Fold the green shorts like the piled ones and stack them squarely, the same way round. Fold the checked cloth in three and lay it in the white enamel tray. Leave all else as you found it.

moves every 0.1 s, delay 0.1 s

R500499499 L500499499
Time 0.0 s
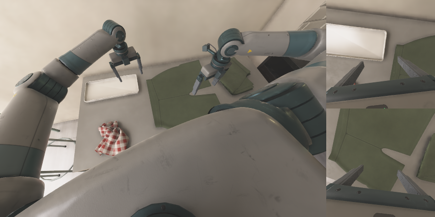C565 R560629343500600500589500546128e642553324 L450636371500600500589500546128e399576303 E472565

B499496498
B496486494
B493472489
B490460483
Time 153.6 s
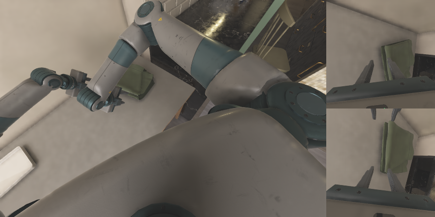C565 R443640335509585553542449575051e493552355 L400641354519586548536449578052e351581245 E472565

R496478489e492478496 L496477489
R497480491e493476495 L497480490
R499485493499500500500e495482496 L498485493499500500500e497493497
R499489495 L499489494e498494499
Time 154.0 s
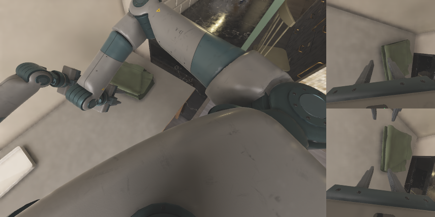C565 R442633331508585551542450576051e491545354 L398633351519587546536450579052e349577243 E472565

R500493497
hold
hold
hold
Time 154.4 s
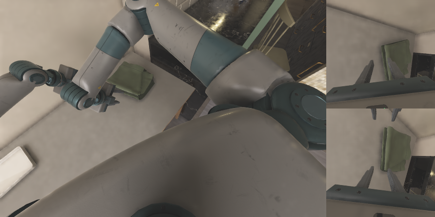C565 R441630330508586551542451576051e490542353 L398631349519587546536451579052e349575242 E472565

hold
B498505503
B494513508
B490522514
B486530520
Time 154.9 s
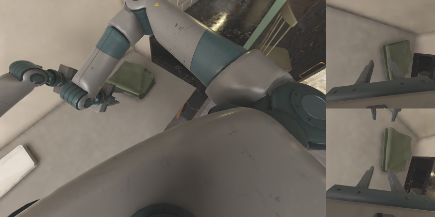C565 R441630330508586550542451576051e489542352 L397631349519587545536451579052e347575241 E472565

B482538525
B479545529
B476550533
B474555537
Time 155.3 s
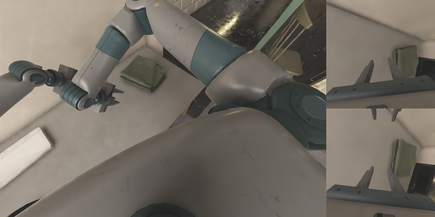C565 R441630330508586551542451576051e486542350 L398631349519587546536451579052e346575237 E472565

B472558539
B471560540
B470561541
R502499499 B470561541
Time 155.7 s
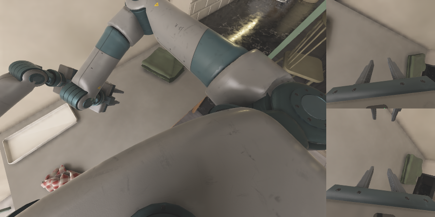C565 R441630330508586551542451576051e490542353 L398631349519587546536451579052e349575242 E472565

B471558539
B473555537
B476551534
B479545530
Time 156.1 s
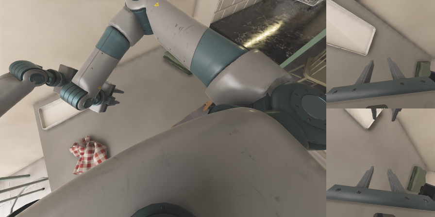C565 R441630330508586551542451576051e490542354 L398631349519587546536450579052e349575243 E472565

B482538526
B486531521
B490523515
B494513509
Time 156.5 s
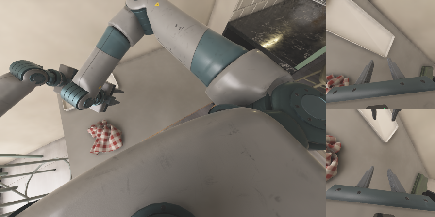C565 R442630331508586551542451576051e490542353 L398631350519587546536450579052e349575242 E472565

B497505503
hold
hold
hold
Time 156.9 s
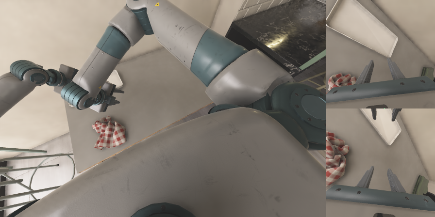C565 R441630330508586551542451576051e490542354 L398631350519587546536451579052e349575243 E472565

hold
hold
hold
hold
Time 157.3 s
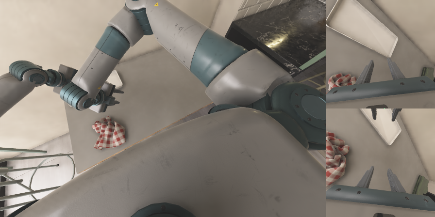C565 R441630330508586551542451576051e490542353 L398631349519587546536451579052e349575242 E472565

E503499
E521496
E552490
E584484
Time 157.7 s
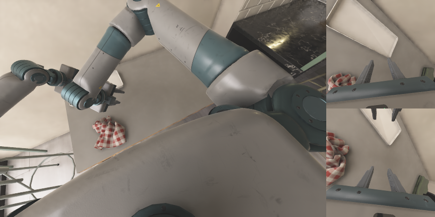C564 R445630332510586550546451574051e495542353 L403631354521587545540451577052e349575249 E475564

E606480
E608479
R501499499 E590483
E557489
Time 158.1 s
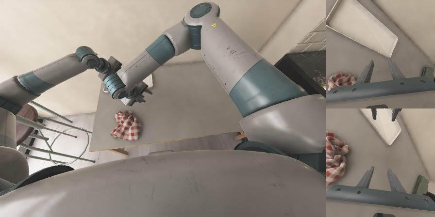C560 R485632345528586543570451552051e539543346 L453632380536587534565451558052e365576302 E497560

hold
hold
hold
hold
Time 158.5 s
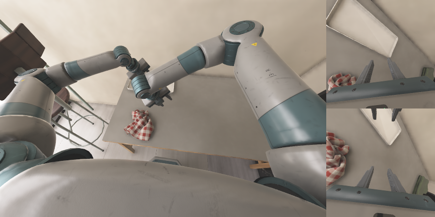C558 R507632345536586537579451538051e560544336 L483633386542587526575451544052e380577327 E508558

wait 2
R504499499 L500499498500504501500
R507498498500499501500 L499499497500509502500
R512498497500498502500 L498500495501515503500
R515498496500497503500 L497500494501519504500
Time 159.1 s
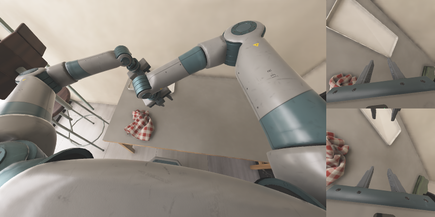C558 R508632345536586537579451538051e561544336 L483633386542587525577451541052e381577328 E508558

R517497496500497503500 L496501493501522505500
R517497496500497503500 L496500493501523505500
R517497497500497502500 L497501493500524505500
R517497497500497502500 L496501493500524505500
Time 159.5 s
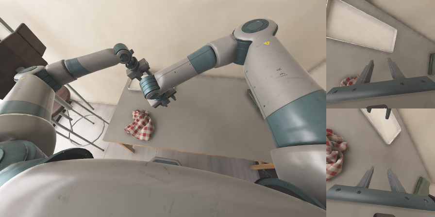C558 R513631344532587538579454540051e569542336 L482633384543589516587455521052e381575328 E508558

R517497497500497502500 L497501493500524505500
R516497496500497503500 L496501492501524505500
R516497496500497503500 L496501492501523505500
R516497496500497503500 L497501492501523505500
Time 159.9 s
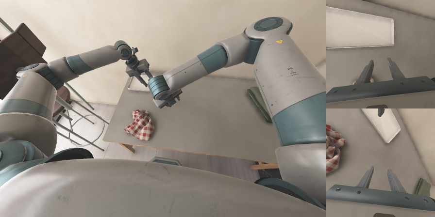C558 R518631344528588539579456543051e576541335 L480634382540591504592460496052e383574330 E508558

R516498497500497502500 L497501493501523505500e512493510
R516498497500497502500 L497502493501524505500
R516498497500497503500 L497502492500524505500
R516497497500497503500 L497502492500524505500
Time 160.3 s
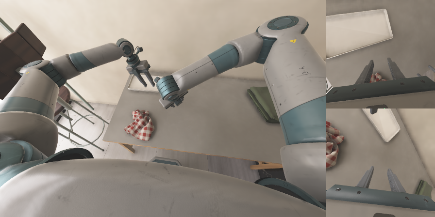C558 R523630343524589540578458546051e584540333 L479635380535593495589465470052e386572333 E508558

R515497497500497503500 L497502492500523505500
R515497497500497503500 L497502492501523505500
R515497496500497502500 L497502492501523505500
R515497497500497502500 L498502492501524505500
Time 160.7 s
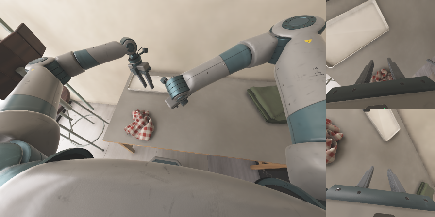C558 R528630342519589540578461549051e592539331 L477636378528595487579470447052e390571336 E508558

R514497497500497502500 L498502492501524506500
R514497497500497503500 L498502492501524505500
R514497497500497503500 L498503491502523504500
R514497497500496504500 L498503490503523502497
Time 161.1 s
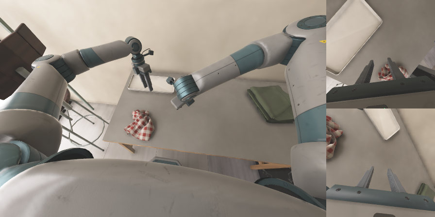C558 R532629341516590541577463552051e599538328 L477637375518597482563475427052e395570339 E508558

R514497497500496504500 L498504489504524501497
R515497496501497503500 L498504490504524500500
R515497497501497503500 L498505489504524500500e503498502
R515497497500497503500 L498505489503523500500
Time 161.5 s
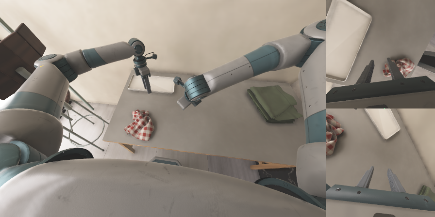C558 R537628341510590542576466555051e608538324 L476639372511598482541479411049e396570339 E508558

R515497497500497504500 L497505489504523500500
R514497497500497504500 L498505489504524500500
R514497496500497504500 L498505489504524500500
R513496497500496503500 L498505489504524501500
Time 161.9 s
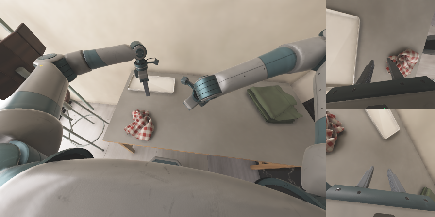C558 R542627340505591542576469557051e618537319 L475641369506598484516483403049e396570339 E508558

R513496497500496503500 L498506489504523501500
R513496497501497503500 L498506488503524500497
R513497497501497504500 L498506489503524500500
R512497497501497504500 L498506489503524500500
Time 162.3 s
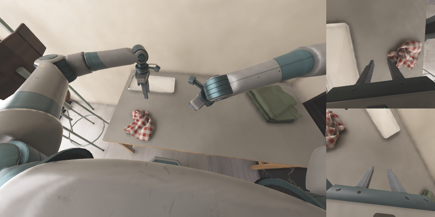C558 R546626339500591542574472561051e626537314 L474643366501599487489487401046e396570339 E508558

R511497498500497504500 L498506490504523500500
R511497498500496503500 L498506490504523500500
R510497498500496503500 L498506491504524500500
R510497497500497503500 L498506491504524500500
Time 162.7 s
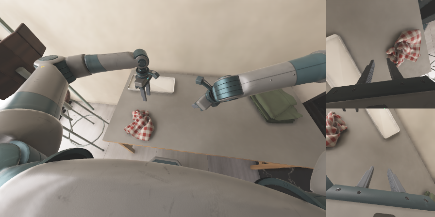C558 R550626339494590543573475563051e634537307 L473645363498600491462491408046e395571339 E508558

R510497497500497504500 L498506491503524500500e500499500
R510497497500497504500 L498507491502524499500e498499499
R511497498501497504500 L499507491502524499500
R511497498501497503500 L499508491501523499500
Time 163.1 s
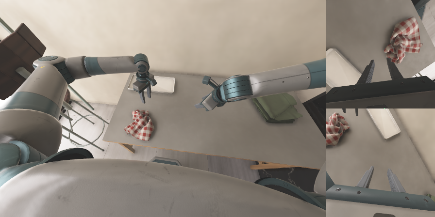C558 R553625339489590542572478566051e641538300 L473648360497600495438494422046e394571338 E508558

R511497498501497503500 L499509491501523499500
R511496498501498503500 L499509492501524498500
R510496497500498503500 L499509492501524498500
R510496497500498503500 L499509492501524499500
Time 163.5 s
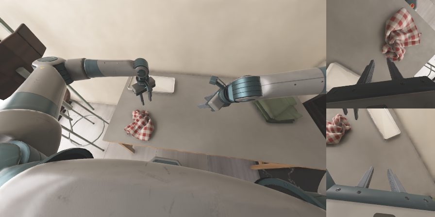C558 R557624338484589543570480568051e647538293 L473651357497600498419496441046e393571338 E508558

R509497498501497503500 L499509492500524499500
R509497498501497503500 L499509493500524499497
R508497498501497503500 L499509494500524499500
R507497498500498503500 L500509494501523498500
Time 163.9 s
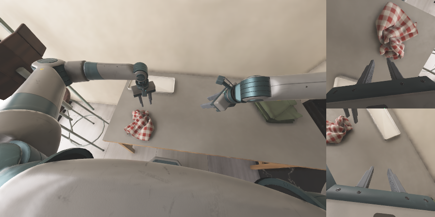C558 R561623338479588543569482570051e652539284 L472654355498600499405498469043e392573337 E508558

R506497498500498503500 L500507495501521498500
R505498499500498503500 L500506496501518499500
L500504497501514499500
R502499499 L500503497500510499500
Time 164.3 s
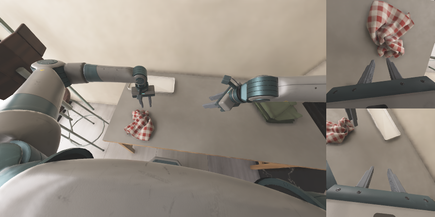C558 R563623337476587542568484572051e655539280 L472657354499600500400499491043e391573336 E508558

R500499499501499501500 L500502498500506500500
L499501499500503500500
hold
R500499499500500500500
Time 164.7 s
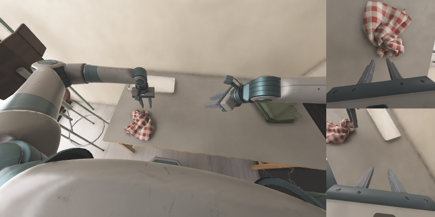C558 R563623338474587542567485573051e656539278 L472658353500600500400500500043e391573336 E508558

hold
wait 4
R498499499 L498499499
hold
hold
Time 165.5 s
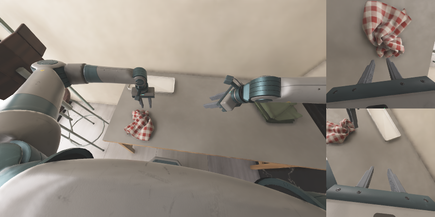C558 R563623338474587542567485573051e656539278 L472658353500600500400500500043e391573336 E508558

hold
hold
L499503497500498500500
L499507495500495500500
L498512493500490500500
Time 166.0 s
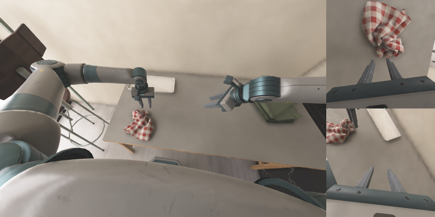C558 R563623338474587542567485573051e656539279 L472658353500600500400500500043e391573336 E508558

L497516492500488500500
L498519494500488500500
L498520496500491500500e502510498
Re499496502 L499518497500494500500
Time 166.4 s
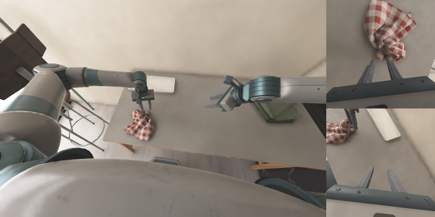C558 R563623338474587542567485573051e656539279 L471663351500600500401500488043e390577334 E508558

L500514499
L500509499
hold
hold
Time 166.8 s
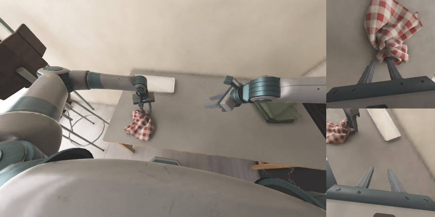C558 R563623337474587542567485573051e656538279 L471669351500600500402500482043e391579334 E508558

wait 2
L500500499
L500501499
L500503499
L499504499
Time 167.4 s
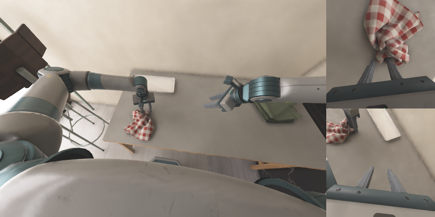C558 R563623338474587542567485573051e655538279 L471670351500600500402500483043e391580334 E508558

L499504499
L500503500
L500502500
hold
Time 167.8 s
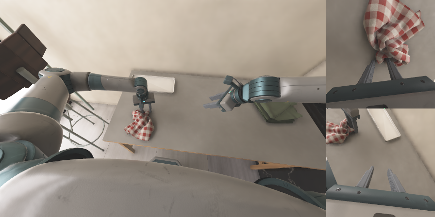C558 R563623338474587542567485573051e655538279 L471671351500600500402500482043e391581334 E508558

hold
L499500499
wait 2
L500499499
L500499499500500499490
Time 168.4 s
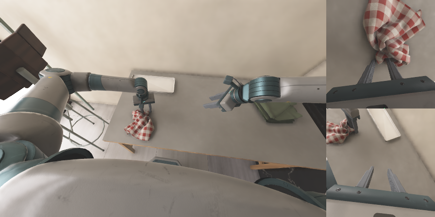C558 R563623338474587542567485573051e655538279 L471672351500600500402500483043e391581334 E508558

L499499499
L497499499500500499493
L495499499
L495499498501500500490
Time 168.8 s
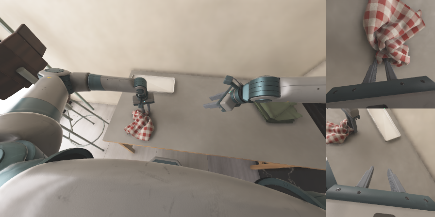C558 R563623338474587542567485573051e655538279 L471672351500600500402500483026e391581333 E508558

L495499498501500500490
L495500498500500500492
L495500499500500500492
L495500499500500500495
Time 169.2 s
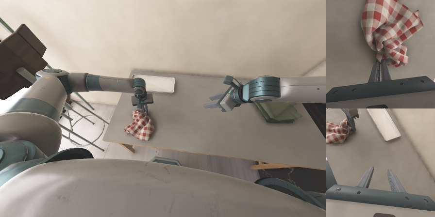C558 R563623338474587542567485573051e655538279 L469672350500600500402501483006e389581333 E508558

L497499499
hold
hold
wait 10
L499490498500499500500
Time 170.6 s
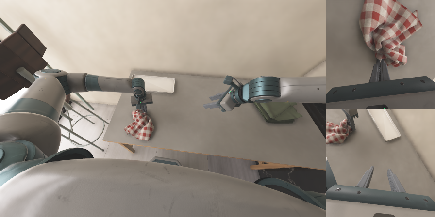C558 R563623338474587542567485573051e655538279 L468672350500600500402500483002e388581332 E508558

L499480497500498500500
L500466497500496500500
L500457497500496501500
L500451498499495501500
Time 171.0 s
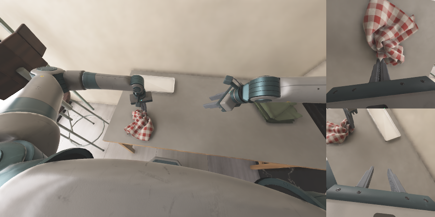C558 R563623338474587542567485573051e656538279 L468665350501600501402501480002e387578332 E508558

L501449499499494501500
L502449499499490500500
L503448499500486500500
L505448499500484500500
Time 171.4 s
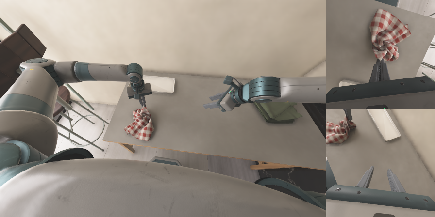C558 R563623338474587542567485573051e655538279 L469646349500600500405500469002e386568334 E508558

L506448499500483500500
L508449499499484500500e507474509
L508449499499484500500e508472509
L509448499500485500500
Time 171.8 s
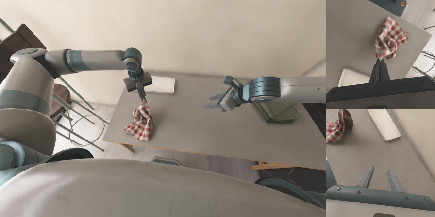C558 R563623338474587542567485573051e656538279 L471629350500600500412500452002e387560337 E508558

L510448499500486500500
L510449499500486501500
L510449499500486500500
L511449500500485499500
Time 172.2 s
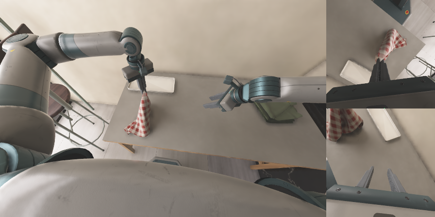C558 R563623338474587542567485573051e655538279 L474614350500600500420500440002e390553339 E508558

L511449500500484498500
L512449500500483498500
L512449500500483497500e510468503
L513450500500484497500
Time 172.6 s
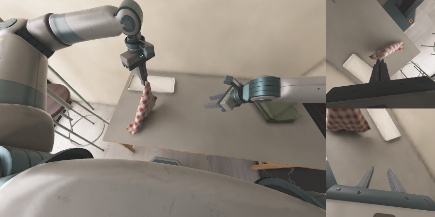C558 R563623337474587542567485573051e655538279 L478597350502600501433502426002e393544341 E508558

L514450501501484497500
L515450501501484497500
L516450501501484497500
L516450501501484497500
